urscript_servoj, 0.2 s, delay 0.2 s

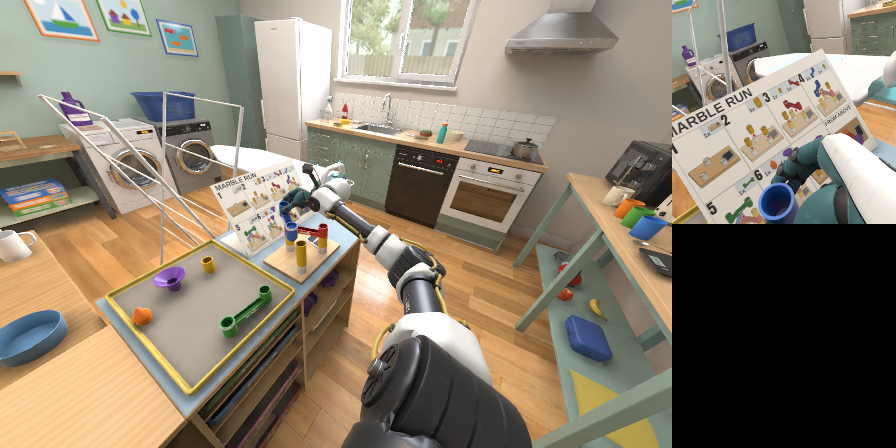R joints 21 65 85 62 -44 67, 581 -578 1023, 63 49 -61, 62 -79 0, 29, tips 15 23 124, 24 67 125, 6 69 125, -10 42 56, -22 42 51. Torso joints 301. Base. Head -57 31. Camera 74 -82 1419, 42 -72 -56, -84 -54 6
servoj([0.3688, 1.1351, 1.4889, 1.0902, -0.7665, 1.1615])
rq_move(177)
set_thumb([0.015, 0.023, 0.124])
set_index([0.024, 0.067, 0.125])
set_middle([0.006, 0.069, 0.125])
set_ring([-0.010, 0.042, 0.056])
set_little([-0.022, 0.042, 0.051])
set_torso([0.301])
set_base([0.000, 0.000, 0.0000])
set_head([-1.0009, 0.5487])

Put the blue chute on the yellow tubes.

servoj([0.5344, 1.0994, 1.2740, 1.3875, -0.8851, 0.7096])
rq_move(216)
set_thumb([0.019, 0.040, 0.120])
set_index([0.023, 0.058, 0.123])
set_middle([0.006, 0.062, 0.123])
set_ring([-0.011, 0.043, 0.056])
set_base([0.000, 0.000, 0.0001])
